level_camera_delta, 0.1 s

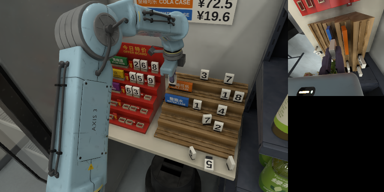R 63 459 585, 1 100 0, 40 0 91, 11. Base. Camera 678, -7 69 72, 99 11 0

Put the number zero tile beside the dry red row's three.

R447522511500500500496 B500500500
